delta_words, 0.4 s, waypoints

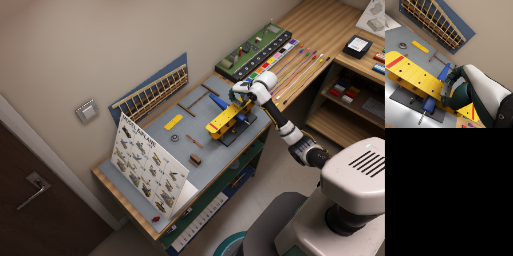R 175 1006 835, -1 100 1, -72 -1 70, 35, tips 15 21 124, 24 72 125, 7 72 125, -10 42 56, -22 42 51. Base. Camera 2071, -3 82 57, 100 4 0

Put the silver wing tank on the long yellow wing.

R left 4 down 9 away 2 cw 1 tipright 1 close 15t501513497i499495499m500493498r500500500l500500500 B500500500
